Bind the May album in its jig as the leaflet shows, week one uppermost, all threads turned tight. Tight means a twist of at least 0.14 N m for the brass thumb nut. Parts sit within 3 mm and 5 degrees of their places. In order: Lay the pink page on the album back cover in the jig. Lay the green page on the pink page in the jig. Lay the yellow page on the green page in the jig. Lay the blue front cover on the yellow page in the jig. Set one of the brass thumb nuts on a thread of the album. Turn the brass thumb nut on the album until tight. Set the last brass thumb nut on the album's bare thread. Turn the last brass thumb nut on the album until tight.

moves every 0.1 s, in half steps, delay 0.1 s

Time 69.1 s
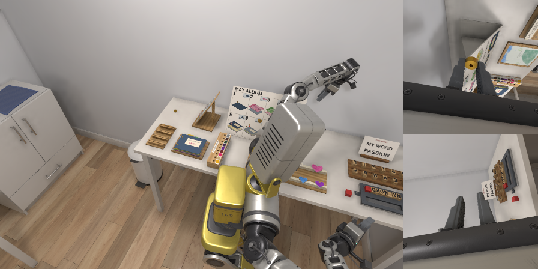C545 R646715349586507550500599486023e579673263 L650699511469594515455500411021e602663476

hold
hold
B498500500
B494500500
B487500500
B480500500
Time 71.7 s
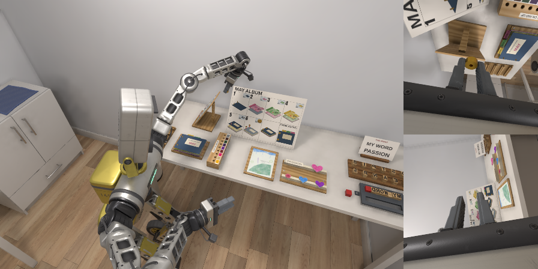C545 R522715371586507550500599486023e458673286 L525699534469594515455500411021e480663498

B442500500
B447500500
B452500500
B457500500
B462500500
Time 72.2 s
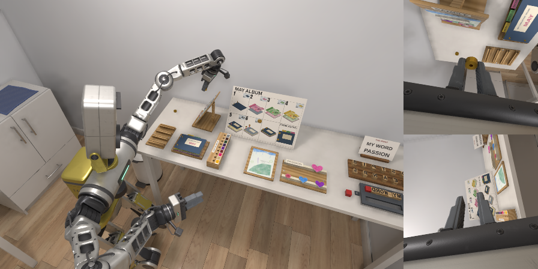C545 R493715377586507550500599486023e428673291 L496699539469594515455500411021e450663504

B468500500
B475500500
B481500500
B488500500
B494500500
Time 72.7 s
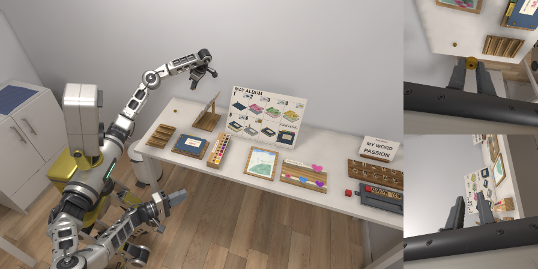C545 R479715379586507550500599486023e412673294 L482699542469594515455500411021e435663507

hold
hold
hold
hold
L497510495501490496500
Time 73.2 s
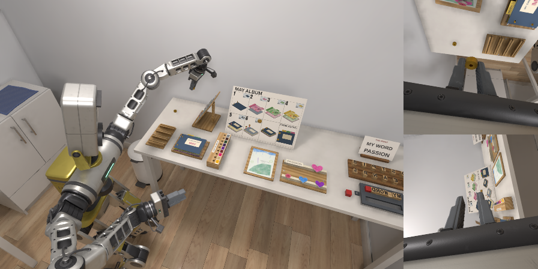C545 R478715379586507550500599486023e410673294 L481699542469594515455500411021e433663507

L493520486504478493500
L488534480505458485500
L487544473506440481500
L483550467505430478500
L485550466505424478500
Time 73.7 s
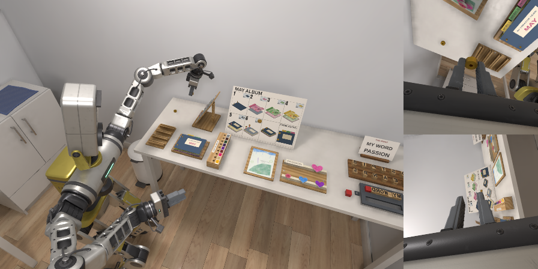C545 R478715380586507550500599486023e410673294 L479707537476597510490507401021e424663512

L485550466501422480500
L483550467500422482500
L483550467497422485500
L483550467496422486500
L486550467493422489500
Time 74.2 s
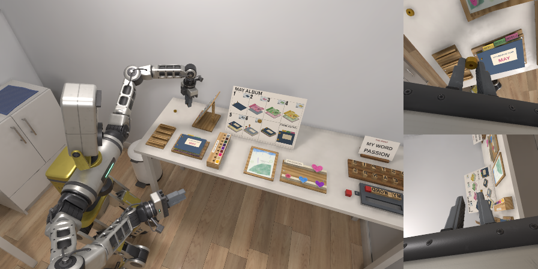C545 R478715379586507550500599486023e410673294 L475721527490600498559504419021e409665520

L485550469492422491500
L483550467489420491500
L483548467488420492500
L483548467485422495500
L485548469484424497500
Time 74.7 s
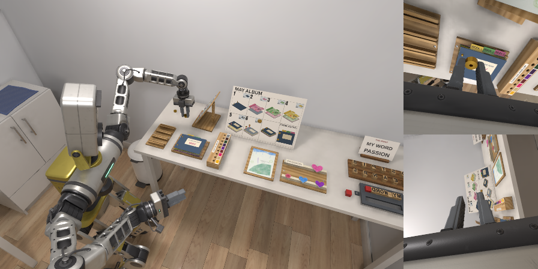C545 R478715379586507550500599486023e410673294 L470735518505599487598493479021e398665522

L485548469480424499500
L483548467479424500500
L485546469477428502500
L486542470479436503500
L490532478485452503500
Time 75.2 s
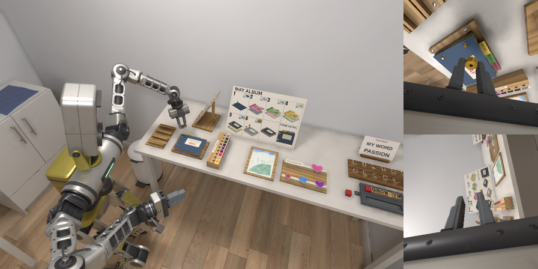C545 R478715379586507550500599486023e410673294 L466748510518595476588495547021e393662520

L492522485490472502500
L495512493494488500500
hold
L500500500500500500500
hold
L500502500
L500512500
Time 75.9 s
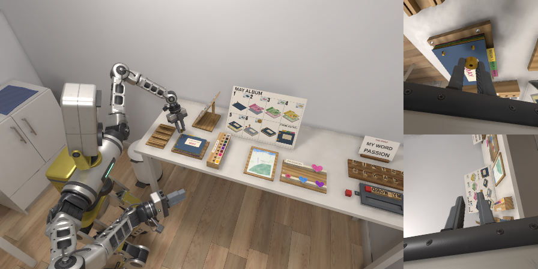C545 R478715379586507550500599486023e410673294 L465752507522594473577500563021e392661520

L501524498
L503530500
L502528501
L500522500
L500516500
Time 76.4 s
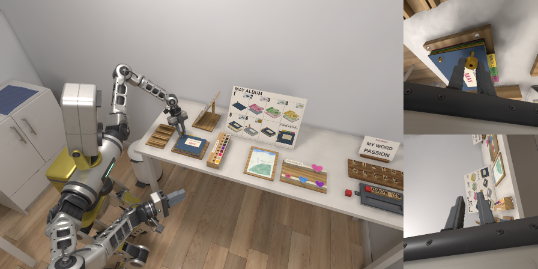C545 R478715380586507550500599486023e410673294 L465758507522594473577500563021e395663521

L500512500
L500510500
L500510500
L500510500
hold
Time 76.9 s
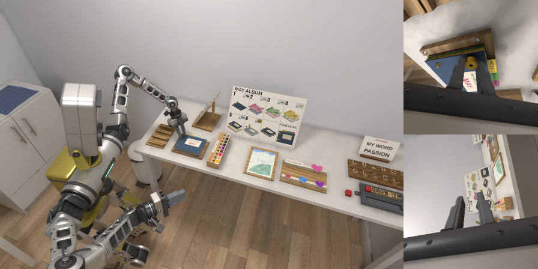C545 R478715379586507550500599486023e410673294 L465761507522594473577500563021e397665522

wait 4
L501500498
hold
hold
hold
L501500498500500500510
hold
hold
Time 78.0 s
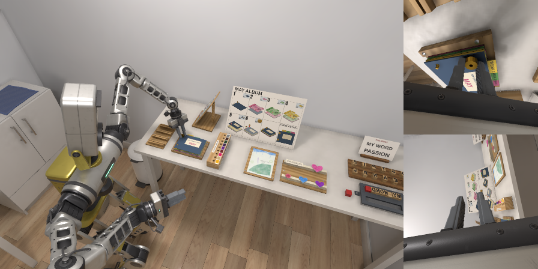C545 R478715380586507550500599486023e410673294 L465762507522594474577500563026e398665522

hold
L499500502508500507500
L499502502521500518500
L499502502533500526500
L497502503538500530500
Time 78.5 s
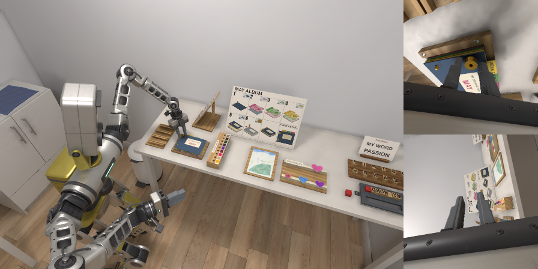C545 R478715380586507550500599486023e410673294 L465762507516597480577500563031e402662519

L497502503530500523500
hold
hold
hold
hold
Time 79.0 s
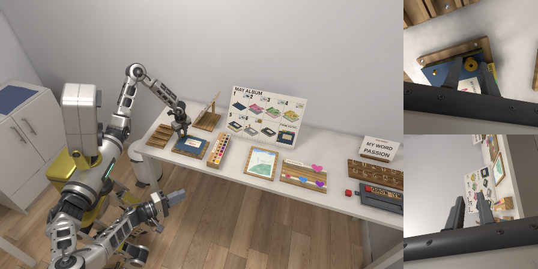C545 R478715380586507550500599486023e410673294 L465763507500600500577500563031e416654509

L500500500500548500469
L500500500500596500500
L500500500500616500500
L501500498500610500500
L503500500500584500500
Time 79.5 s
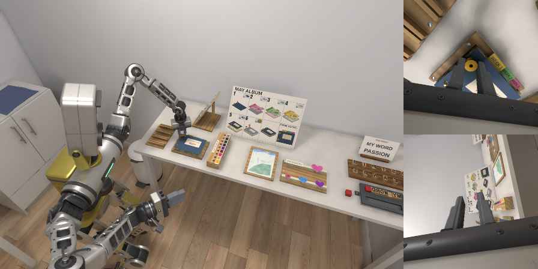C545 R478715380586507550500599486023e410673294 L465763507500600500599500512021e412659515

L503500500500556500500
L503500500500542500500
L503500500500538500500
L503500500500538500500
L503500500500538500500
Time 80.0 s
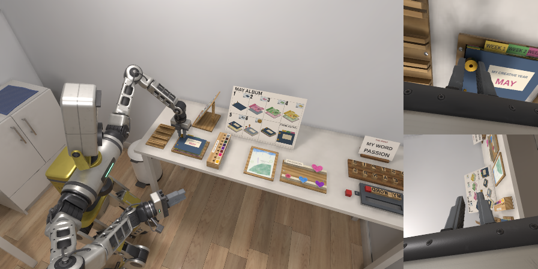C545 R478715380586507550500599486023e410673294 L465763507500600500590500457021e409663519

L506502500498538499500
L506502500498538499500
L506500500500538500500
L506500500500538500500
L506500500500538497500
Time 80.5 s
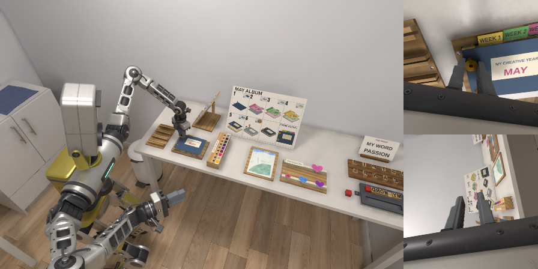C545 R478715380586507550500599486023e410673294 L464763507499600500569501428021e408667522

L506500500500542497500
L507500498498570499500
L507500498498594499500
L507500498500580497500
L507500498498554496500
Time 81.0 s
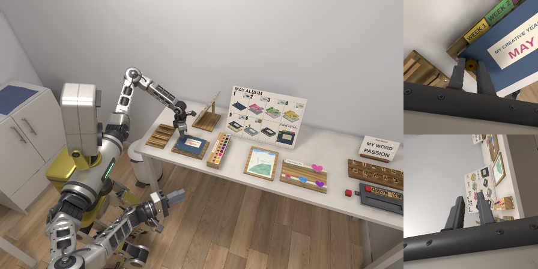C545 R478715380586507550500599486023e410673294 L464763508499600500519501402021e406671525

L507500498497542497500
L507500498498540499500
L507500498500538497500
L508500497498542496500
L507500495497570497500
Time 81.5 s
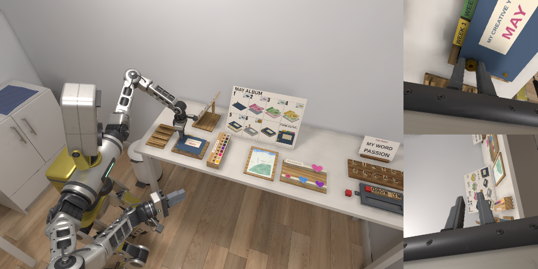C545 R478715380586507550500599486023e410673294 L464763508499600501475501403021e405673526

L507500495497600497500
L507500495497614497500
L507500495497616497500
L505500494497616500500
L505500494497612500500
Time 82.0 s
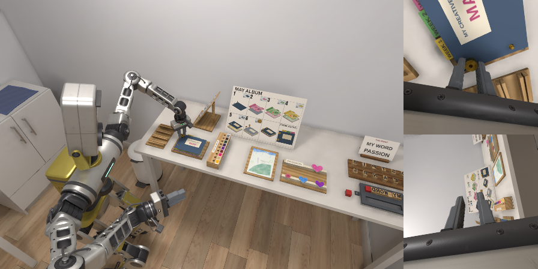C545 R478715380586507550500599486023e410673294 L465763508500600501410500457021e403677528

L504500495497584500500
L502500494497556500500
L502500494497542500500
L502500494497538500500
L502500494497538500500
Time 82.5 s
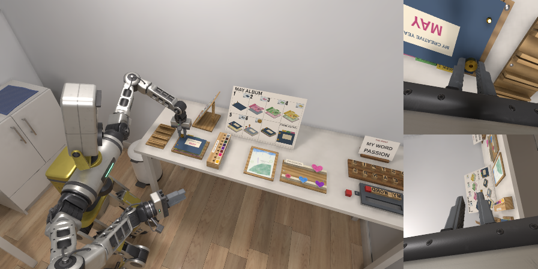C545 R478715380586507550500599486023e410673294 L465763508500600501404499527021e402680529

L502502494497544500500
L501502496497570500500
L501500496497592500500
L501500496497580500500
L501500496497556500500
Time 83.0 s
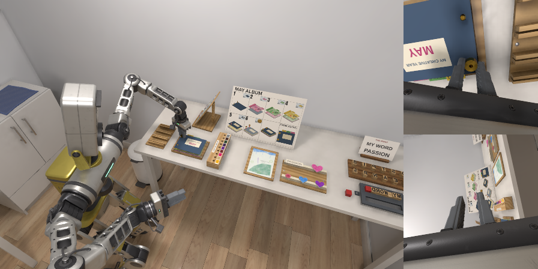C545 R478715380586507550500599486023e410673294 L465763508500600501433499575021e402682530

L501500496498542499500
L500500497500538500500
L500500497499538502500
L500500497499536502500
L500500497498522499500
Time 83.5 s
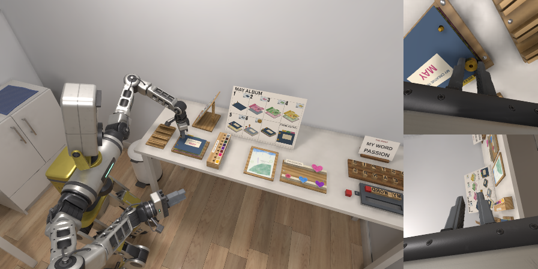C545 R478715379586507550500599486023e410673294 L465763508500600500471500596021e401683530

hold
hold
hold
L501498498500488500510
L501498498500470500509
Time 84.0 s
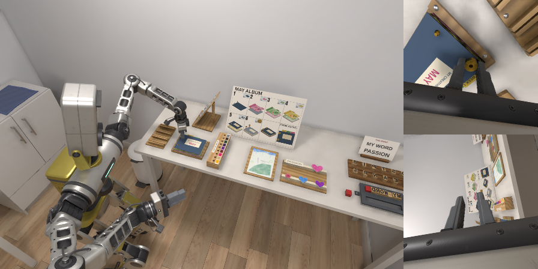C545 R478715380586507550500599486023e410673294 L465763507500600500480500598023e401683530

L500500500499436502500
L499502502500404500500
L500500500500388500500
L500498500500384500500
L499500502500382500500
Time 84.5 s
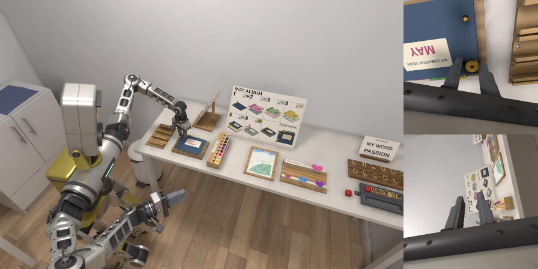C545 R478715379586507550500599486023e410673294 L465763507500600500418500557030e402682530

L500500500500382500500
L500500500500384500500
L500500500500384500500
L500500500500384500500e506478490
L500500500500384500500
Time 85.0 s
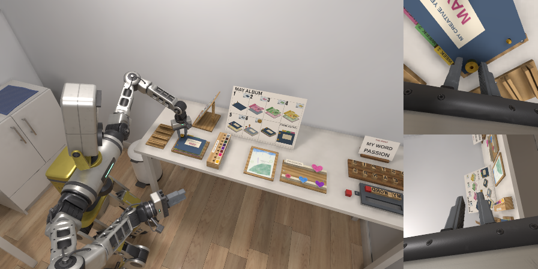C545 R478715380586507550500599486023e410673294 L465763507500600500411500454030e403679529

L500500500500384500500
L500498500500384500500
L500500500500384500500
L500500500500384500500
L500500500500382500500
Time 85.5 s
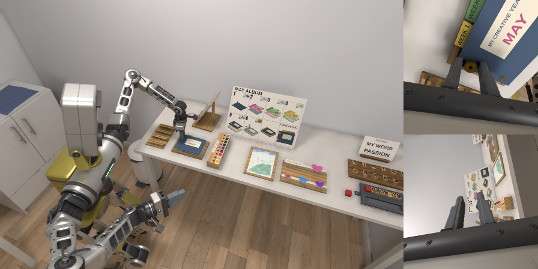C545 R478715379586507550500599486023e410673294 L465763507500600500498500400030e405673526

L500498500500382500500
L500500500500384500500
L500500500500384500500
L500500500500384500500
L500500500500384500500
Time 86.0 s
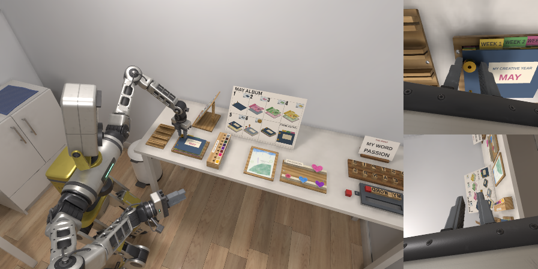C545 R478715380586507550500599486023e410673294 L465762507500600500588500452030e408666521

L500500500500384500500
L500500500500384500500
L500500500500384500500
L500500500499392502500
L500498500499432502500
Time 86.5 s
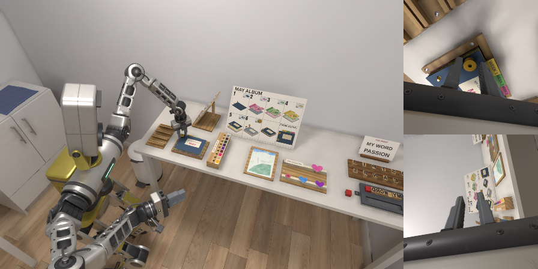C545 R478715379586507550500599486023e410673294 L465762507500600500584500554030e413657513

L500498500500476500500
hold
hold
L500500500500550500470
L500502500500598500500
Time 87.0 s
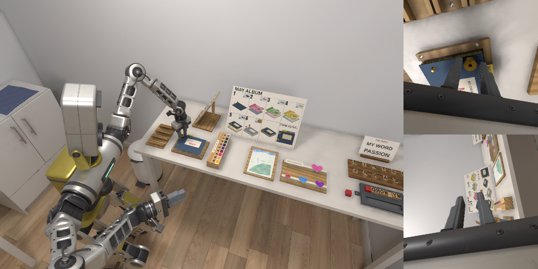C545 R478715379586507550500599486023e410673294 L465762507500600500574500567028e415655510

L502502501500618500500
L502502501500618500500
L503502500500618500500
L503502500498620499500
L503502500498620499500
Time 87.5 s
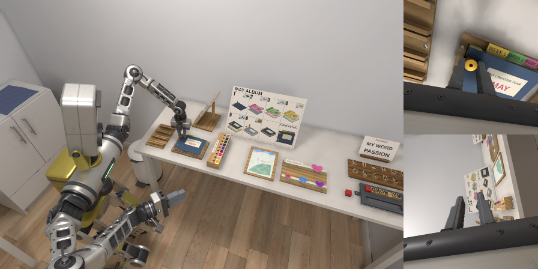C545 R478715379586507550500599486023e410673294 L465762507499600500594501466021e409663519

L504502498498614499500
L506502500498586499500
L506502500498556499500
L507502498500542497500
L507502498500540497500
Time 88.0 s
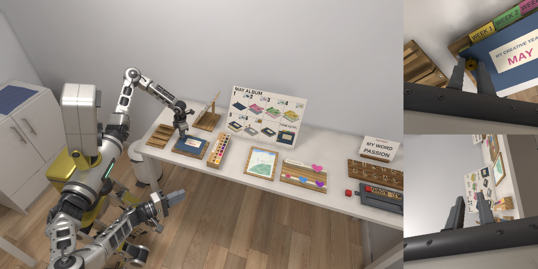C545 R478715379586507550500599486023e410673294 L464762508499600500541501409021e406670524

L507502498498540499500
L507502498498544499500
L507502498500572497500
L505502497498602496500
L507502495497616497500
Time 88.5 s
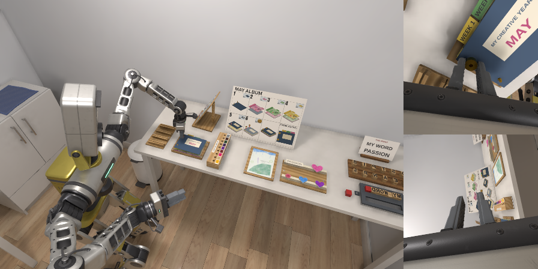C545 R478715380586507550500599486023e410673294 L464762508499600501489501401021e405673526

L507502495498618499500
L507502498498618499500
L507502498497620497500
L505502497497620500500
L505502497497620500500
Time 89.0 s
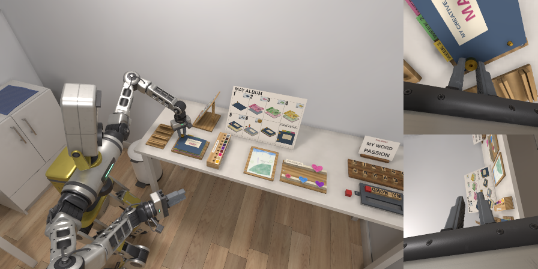C545 R478715380586507550500599486023e410673294 L465762508500600501407500464021e402678528

L504502495497620500500
L504502495498618499500
L504502495498618499500
L503502497497620500500
L503502497497620500500
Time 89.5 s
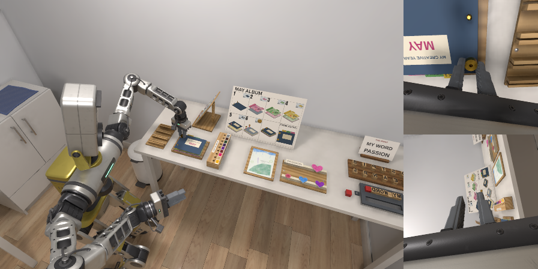C545 R478715380586507550500599486023e410673294 L465762508500600501426499567021e402682530

L503502497498610499500
L501502498498570499500
hold
L501502498500504500500
hold
